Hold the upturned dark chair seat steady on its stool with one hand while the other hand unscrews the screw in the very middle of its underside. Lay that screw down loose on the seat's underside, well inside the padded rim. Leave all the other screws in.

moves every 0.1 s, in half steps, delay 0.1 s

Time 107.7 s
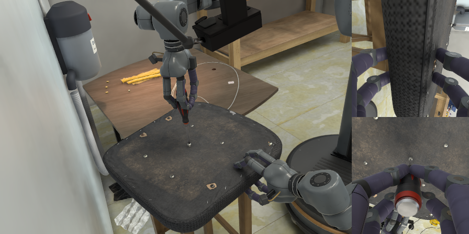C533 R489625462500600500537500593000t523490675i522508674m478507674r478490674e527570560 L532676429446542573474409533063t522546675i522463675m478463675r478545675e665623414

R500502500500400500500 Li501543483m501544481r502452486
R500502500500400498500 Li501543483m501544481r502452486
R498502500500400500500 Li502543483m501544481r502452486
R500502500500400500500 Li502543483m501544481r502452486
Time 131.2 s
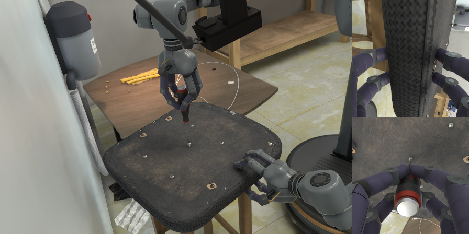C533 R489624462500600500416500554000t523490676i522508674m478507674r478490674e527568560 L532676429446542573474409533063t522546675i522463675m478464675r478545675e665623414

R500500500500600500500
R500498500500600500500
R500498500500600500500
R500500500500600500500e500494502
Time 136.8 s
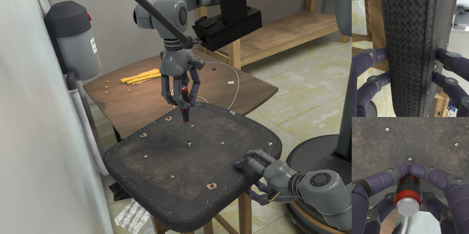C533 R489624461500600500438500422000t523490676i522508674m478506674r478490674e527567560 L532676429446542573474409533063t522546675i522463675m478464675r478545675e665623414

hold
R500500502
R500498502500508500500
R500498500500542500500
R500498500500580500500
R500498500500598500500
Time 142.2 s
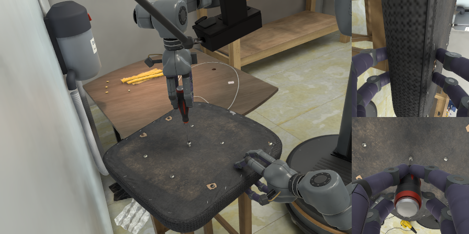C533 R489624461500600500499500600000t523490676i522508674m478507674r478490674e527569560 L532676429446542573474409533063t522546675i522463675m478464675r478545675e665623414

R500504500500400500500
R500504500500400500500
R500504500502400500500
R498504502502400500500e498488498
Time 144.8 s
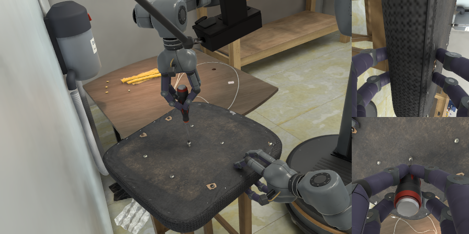C533 R489623462500600500403500525000t523490676i522508674m478507674r478490674e527568560 L532676429446542573474409533063t522546675i522463675m478464675r478545675e665623414

R500500502500598500500
R500498500500598500500e500496502
R500498500500600500500
R500498500500600500500
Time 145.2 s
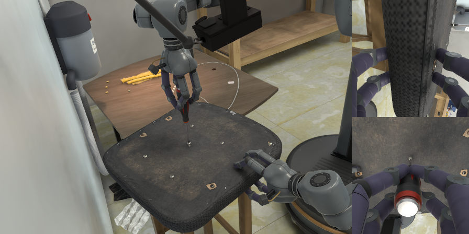C533 R489623462500600500446500584000t523490676i522508674m478507674r478490674e527568560 L532676429446542573474409533063t522546675i522463675m478464675r478545675e665623414

R500500500500600500500
R500500500500600500500
R502500500500600500500
R502500500500598500500
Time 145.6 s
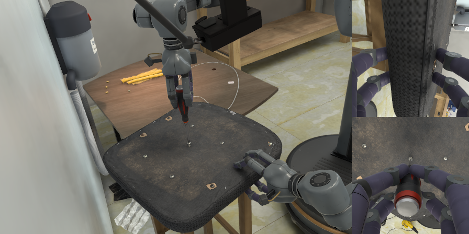C533 R489623462500600500520500598000t523490676i522508674m478507674r478490674e527569560 L532676429446542573474409533063t522546675i522463675m478464675r478545675e665623414

R500498500500598500500
R500498500500600500500
R500498500500600500500
R500500500500600498500
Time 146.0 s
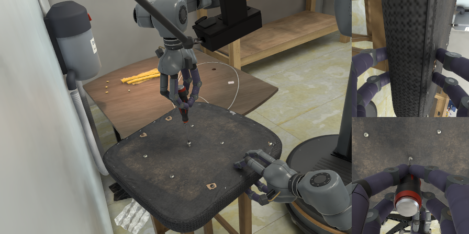C533 R489623462500600500582500558000t523490676i522508674m478507674r478490674e527570560 L532676429446542573474409533063t522546675i522463675m478464675r478545675e665623414

R500500500500600498500
R500500500500600500500
R500498498500598500500e500496500
R500498500500598500500
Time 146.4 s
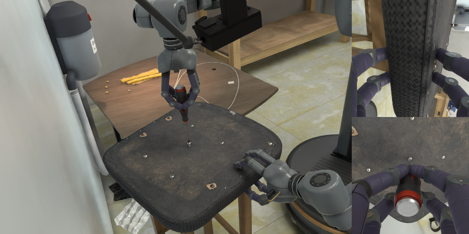C533 R489623462500600500599500485000t523490676i522508674m478507674r478490674e527571560 L532676429446542573474409533063t522546675i522463675m478464675r478545675e665623414

R500498500500600500500 Lt501469493i499543483m499544480r499452486
R500500500500600500500 Li499543483m499544480r499452486
R500500500500600500500 Li499543483m499544480r499452486
R500500500500600500500 Li499543482m499544480r499452486
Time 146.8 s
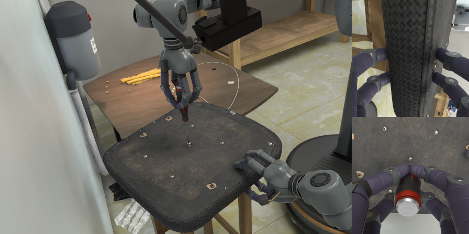C533 R489623462500600500562500421000t523490676i522508674m478507674r478490674e527571560 L532676429446542573475409533063t523546675i522463675m478464675r478545675e665623414

R500500500500600500500 Li499543482m499544480r499452486
R500502500500598500500
R500502500500546500500
R500502500500466500500
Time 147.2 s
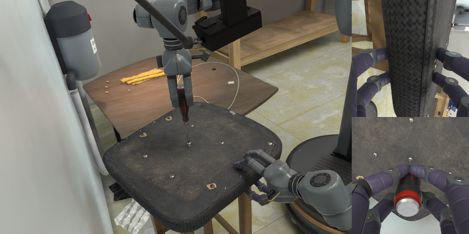C533 R489624462500600500491500400000t523490676i522508674m478507674r478491674e528572559 L532676429446542573475409533063t523546675i522463675m478464675r478546675e665623414

R500504500500416500500
R500504500500400500500
R500504500500398500500
R500504500500400500500
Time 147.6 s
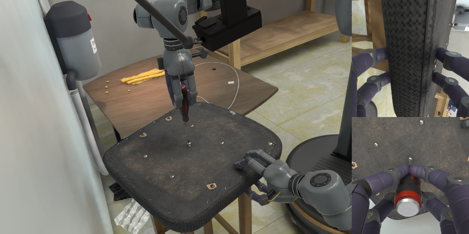C533 R489624462500600500537500407000t523490676i522508674m478507674r478490674e528572559 L532676429446542573475409533063t523546675i522463675m478464675r478546675e665623414

R500504500500400500500
R500504500500398500500
R500504502500398500500
R500504502500400500500
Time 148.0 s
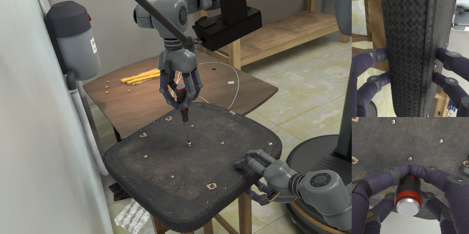C533 R489624461500600500591500458000t523490676i522508674m478507674r478490674e527571559 L532676429446542573475409533063t523546675i522463675m478464675r478546675e665623414

R500504500500400500500
R500504500500400500500
R500504500500400500500e498490500
R500504500500400500500
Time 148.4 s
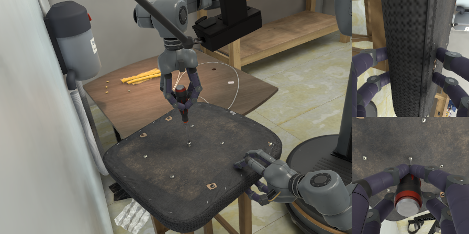C533 R489624462500600500595500532000t523490676i522508674m478507674r478490674e527570560 L532676429446542573475409533063t523546675i522463675m478464675r478546675e665623414

R500504500500400500500
R500504500500398500500
R500504502500398500500
R500504502500400498500
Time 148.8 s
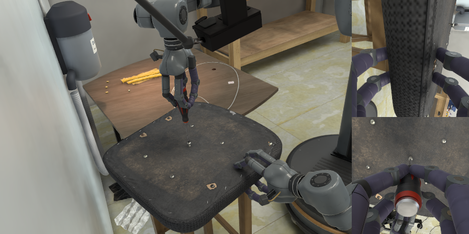C533 R489624461500600500546500589000t523490676i522508674m478507674r478490674e527569560 L532676429446542573475409533063t523546675i522463675m478464675r478546675e665623414

R500504500500400498500
R500504500500400500500
R500504502500400500500
R500504502500400500500
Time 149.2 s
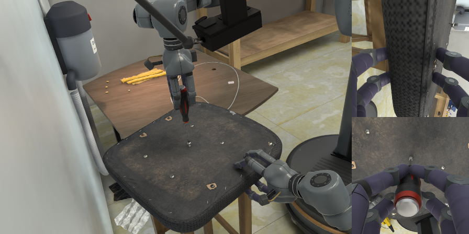C533 R489623461500600500473500596000t523490676i522508674m478507674r478490674e527568560 L532676429446542573475409533063t523546675i522463675m478464675r478546675e665623414

R500504500500400500500
R500504500500400500500
R500504502500400500500
R498504502500400500500
